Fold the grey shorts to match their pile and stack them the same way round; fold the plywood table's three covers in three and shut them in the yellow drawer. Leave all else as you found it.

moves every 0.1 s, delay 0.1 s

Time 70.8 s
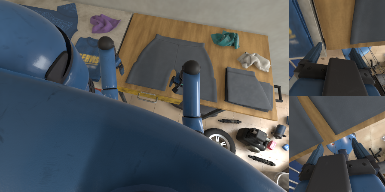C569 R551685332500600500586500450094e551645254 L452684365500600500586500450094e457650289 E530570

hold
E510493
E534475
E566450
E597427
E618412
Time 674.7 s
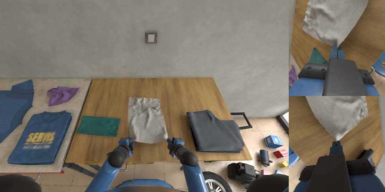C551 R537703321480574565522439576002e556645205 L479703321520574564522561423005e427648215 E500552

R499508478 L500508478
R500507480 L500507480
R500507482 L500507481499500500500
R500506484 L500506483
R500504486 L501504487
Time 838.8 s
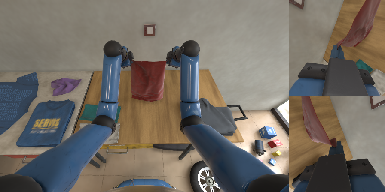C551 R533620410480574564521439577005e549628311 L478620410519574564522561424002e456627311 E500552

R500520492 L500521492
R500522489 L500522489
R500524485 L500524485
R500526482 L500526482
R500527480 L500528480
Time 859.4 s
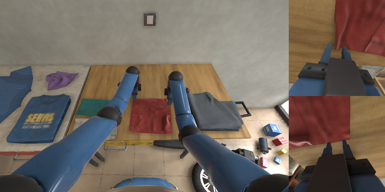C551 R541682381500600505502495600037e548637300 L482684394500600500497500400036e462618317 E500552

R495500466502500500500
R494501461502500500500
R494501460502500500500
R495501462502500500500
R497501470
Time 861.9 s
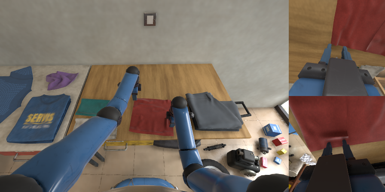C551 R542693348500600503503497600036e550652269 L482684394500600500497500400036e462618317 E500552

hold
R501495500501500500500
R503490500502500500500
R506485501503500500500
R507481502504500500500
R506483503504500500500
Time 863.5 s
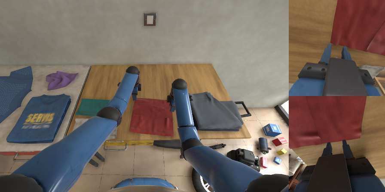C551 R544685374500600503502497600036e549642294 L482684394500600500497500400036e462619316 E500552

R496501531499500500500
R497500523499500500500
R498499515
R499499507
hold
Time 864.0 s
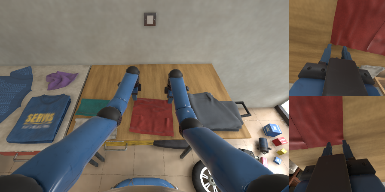C551 R542686390500600500503500600036e548628310 L482684394500600500497500400036e462619316 E500552

hold
R501502499500501500500 L502502499500501500500
R502505499500502500500 L503505499500502500500
R503508500500503500500 L505509499500502500500
R503509500500503500500 L506511499500503500500
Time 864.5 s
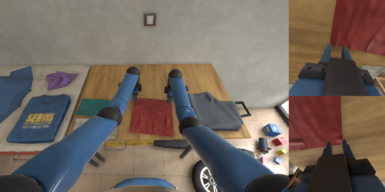C551 R543687390500600500505500600036e548629310 L483686394500600500495500400036e463618317 E500552

R503508499500502500500 L505511499
R502509499500502500500 L503510499500502499500
R501508500 L502509499
R500506500 L500508500500500500500
R500506500 L500507500
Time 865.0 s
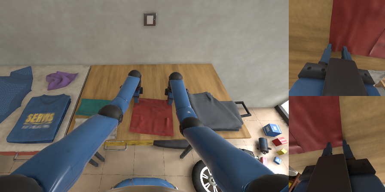C551 R544692390500600500508500600036e549629310 L485692393501600500492500400036e464616318 E500552

R500505500 L500506500
R500504499 L500504500
R500503499 L500503500
hold
R500502500500500500497
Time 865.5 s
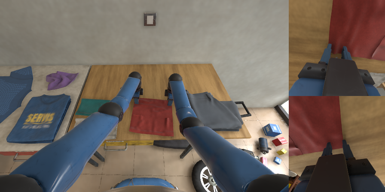C551 R544694390500600500508500600036e549629310 L485694394500600500492500400036e464614319 E500552

R500502500
hold
R500502500500500500509
hold
hold
hold
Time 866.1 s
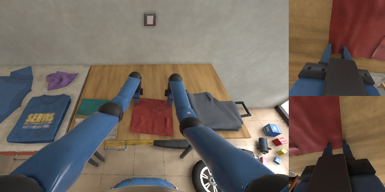C551 R544694390500600500508500600035e549629310 L485694394500600500492500400036e464614320 E500552

R500502499
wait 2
R500502500499500500490 L500502500500500500490
R500502500499500500490 L500502500500500500490
R500502499500500500490 L500502500500500500490
hold
R500502500500500500504
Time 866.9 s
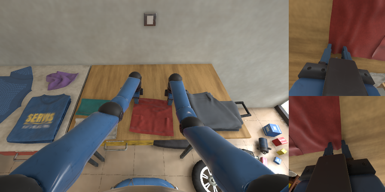C551 R544694390500600500508500600026e549629311 L485694394500600500492500400036e464614320 E500552

L500502499500500500503
hold
hold
R500502499500500500490 L500502500499500500490
R500502499500500500490 L500502500499500500490
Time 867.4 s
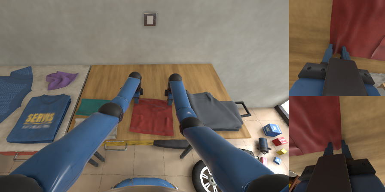C551 R544694390500600500508500600030e549629310 L485694394500600500492500400029e464615319 E500552

R500502500499500500490 L500502500500500500490
hold
R500502500500500500504 L500502499500500500504
hold
hold
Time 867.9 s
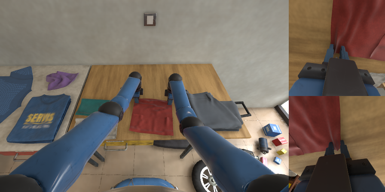C551 R544694390500600500508500600024e549628311 L485694394500600500492500400023e464614320 E500552

R500502499500500500490 L500502499500500500490
R500502499500500500490 L500502499500500500490
R500502500500500500490 L500502499499500500490
hold
R500502500499500500504 L500502500500500500504
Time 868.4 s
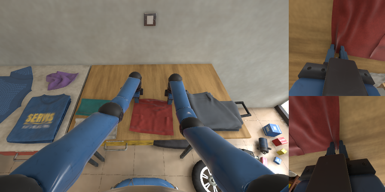C551 R544694390500600500508500600014e549629310 L485694394500600500492500400014e465614320 E500552

hold
hold
hold
R500502499500500500491 L500502500500500500492
R500502499500500500491 L500502499500500500491
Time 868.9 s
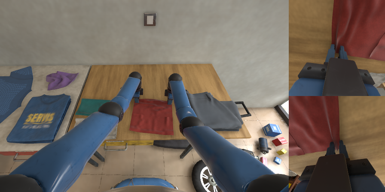C551 R544694390500600500508500600018e549628311 L485694394500600500492500400018e465614320 E500552

R500502500500500500491 L500502499500500500491
hold
R500502499500500500504
L500502500499500500504
hold
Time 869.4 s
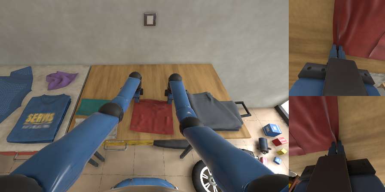C551 R544694390500600500508500600008e549629310 L485694394500600500492500400011e465614320 E500552

hold
hold
hold
R500502500500500500494 L500502499500500500494
R500502500500500500494 L500502499500500500494
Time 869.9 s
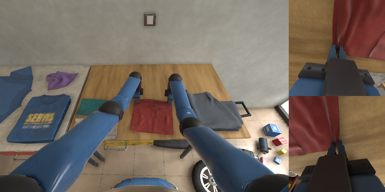C551 R544694390500600500508500600012e549629310 L485694394500600500492500400012e465614320 E500552

R500502500499500500494 L500502499500500500494
hold
R500502500500500500495
hold
hold
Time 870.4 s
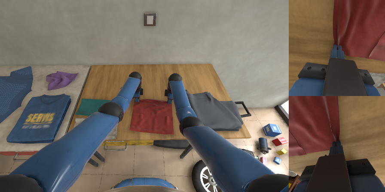C551 R544694390500600500508500600003e549629311 L485694394500600500492500400003e465614319 E500552

hold
hold
hold
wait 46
R500499499 L499499499
R500496498501500500500 L499496498501500500500
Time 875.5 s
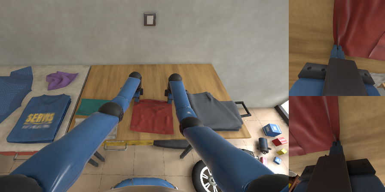C551 R544694390500600500508500600002e549629311 L485694394500600500492500400003e465614319 E500552

R500492496503500500500 L500491497502500499500
R499487495503500500500 L500487495503500499500
R499485493504500500500 L499485494504500500500
R500484492504500499500 L500485493504500500500
R500486493504500499500 L500486493504500500500
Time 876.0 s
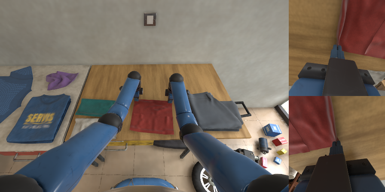C551 R544687387501600507508493599002e549635303 L485687391501600506492506401003e463626310 E500552

R499488493504500500500 L499487492504500500500
R499490491504500500500 L499489491504500500500
R500490490504500500500 L499490491504500500500
R500490487504500499500 L499491489505500499500
R499491485504500499500 L499491486505500499500
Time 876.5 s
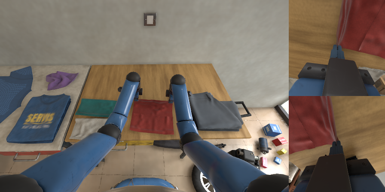C551 R543681382501599514508486599002e549640297 L484681386501599514492514401003e461633303 E500552

R498492484504500500500 L499492485504500500500
R498493484505500500500 L499493485504500500500
R499495484505500500500 L499495484504500500500
R499497483504500500500 L499497484504500500500
R498498482504500499500 L499499483504500500500
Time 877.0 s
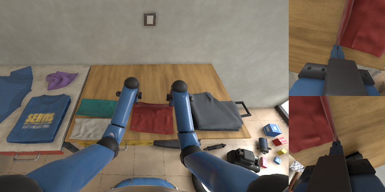C551 R543678373502597523508477597002e549646285 L484677378502597523492523403003e459641292 E500552

R498500481504500499500 L498501482504500499500
R499502480504500500500 L498502482504500499500
R499502480504500500500 L499502481504500500500
R499503480504500500500 L499503481504500500500
R499504480504500500500 L498504481504500500500
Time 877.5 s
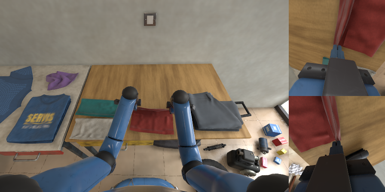C551 R542678362502595531508469595002e549651272 L483678368503595531493531405003e456648280 E500552

R498504482 L498504482
R498504483501500499500 L499504484501500500500
R499505485 L499506486
R499507485 L499507487
R499510485 L499509486
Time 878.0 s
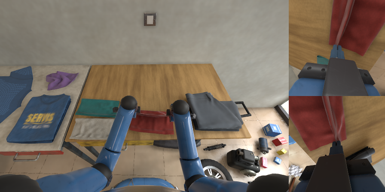C551 R541681352503594534508466594002e551654258 L482681358503594534493534406003e453652268 E500552

R499511485 L499511486
R499512486 L499512487
R499513487 L499513487
R499511489 L499512489
R499510491 L499510491
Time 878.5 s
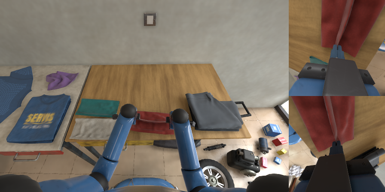C551 R541687345503594533508466594002e552655250 L481687351503594534493534406003e451654261 E500552

R500508493 L500507494
R500504496 L500504496
R500502498 L500502498
hold
hold
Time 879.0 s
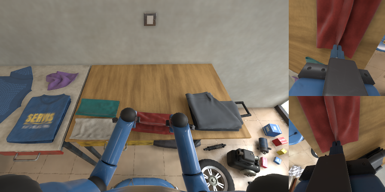C551 R541690342503594533508466594002e552655246 L481690349503594534493534406003e450654258 E500552

hold
R500500498499500500500 L500500499499500500500
R500500497498500501500 L500500497498500500500
R499500497496500501500 L500500497496500500500
R500500497495500500514 L500500497494500500506
R500500498494500500506 L500500498494500500500
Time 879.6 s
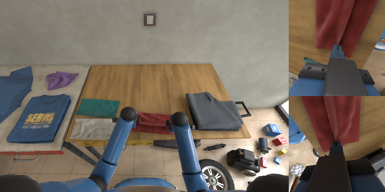C551 R540691341502596528508472596002e552655248 L481690348503596528493528404003e450654260 E500552

R500500499494500501512 L499501499494500501511
R500500500493500501500 L499501500493500501500
R500501500492500500500 L500500500493500501500
R500501500491500500508 L500501500491500501500
R500501500491500501507 L500502500490500500500
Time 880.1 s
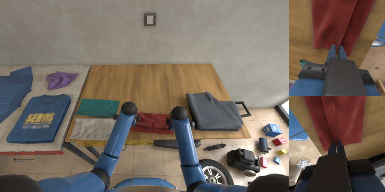C551 R540691341502599516508484598015e551655254 L481691347501599516492517402014e452653265 E500552

R500503500491500501500 L500502500491500500500
R500503500492500501500 L500502500493500501503
R500501499495500500500 L500501499495500501500
R500500498498500500500 L500500498
R499499497 L500499497499500500500
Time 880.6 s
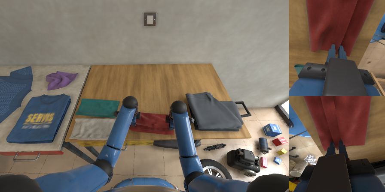C551 R540692340501600503508497600016e550654262 L481692347500600503492503400015e454651272 E500552

R499499495499500500500 L499500495499500500497
R499500494 L499500494
R500500493 L500500493499500500500
R500500492499500500500 L500500492
R499500491 L499500491
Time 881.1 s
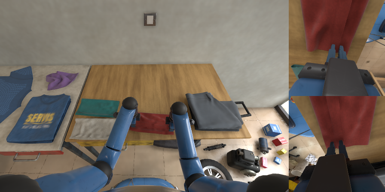C551 R540692337500600501508499600016e550654260 L481692344500600501492501400014e454651271 E500552

R499500491 L499500491
R499500491 L499500491
R499500490 L499500490499500500500
R499500490499500500500 L499500490499500500503
R499500491 L500499491
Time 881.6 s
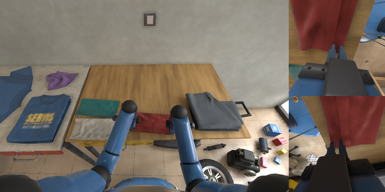C551 R540692332500600501508499600016e551655256 L480692339500600500492500400014e453652267 E500552

R499500491 L500500491
R499500491 L499500491
R499499492 L499500492
R499498493 L499498493
R500497493501500500500 L499497493501500500500
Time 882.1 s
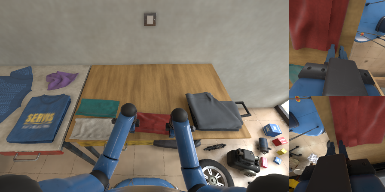C551 R539692327500600500508500600016e552655251 L480692334500600500492500400017e451653262 E500552

R500495493502500500500 L499496493502500500500
R499494493503500500500 L499493493503500500500
R499493493504500500500 L500492494504500500500
R500491495505500500500 L500491495504500499500
R500488496506500499500 L500488496506500499500
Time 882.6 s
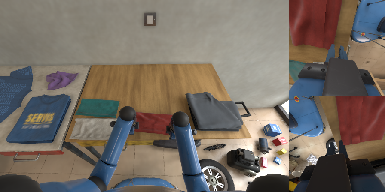C551 R539689324500600506508494599016e552655246 L480689331501600506492506400017e450654258 E500552

R499485497507500499500 L499486497507500500500
R499483498508500500500 L499483497508500500500
R500482498509500499500 L500482497509500499500
R500485498507500499500 L500485498508500499500
R500489499505500500500 L500489499505500500500
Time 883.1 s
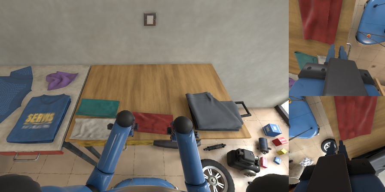C551 R539679322502598521508478597016e554655239 L479679329502598522492522403017e447655251 E500552

R501495500503500500500 L500495500503500500500
R500499500 L500499501
hold
hold
R501501506499500500496 L501501506499500500496
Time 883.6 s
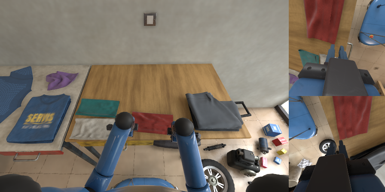C551 R539678322502597524508476597016e554655238 L479678329502597524492524403017e447655250 E500552

R501502513499500500493 L502502513498500500493
R501504522498500500500 L503503522498500500500
R501505530497500500492 L504505530497500500491
R502506536496500500500 L504507535496500500500
R502507538496500501500 L505507537496500501500
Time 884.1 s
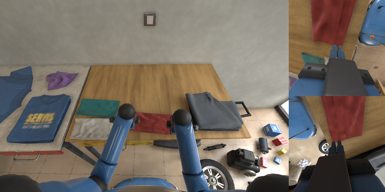C551 R539680334502598520508480598007e552655248 L481680340502598520492520402006e450654259 E500552

R501508536496500501500 L505507535496500501500
R502508531496500500493 L504508532496500500494
R501508523496500500500 L503508523496500500500
R501508515496500500500 L502508515496500500500
R500509507496500500500 L501509507496500500500
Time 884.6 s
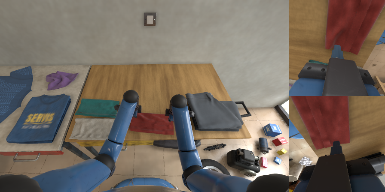C551 R540685350501599511508489599000e549653267 L483685357501599511492511401000e456649277 E500552

R500511501495500501500 L500510501496500500500
R500512498495500501500 L500512498495500501500
R500512497495500500500 L500513497495500501500
R500510498496500500500 L500510498496500500500
R499507498497500500500 L500506498497500500500
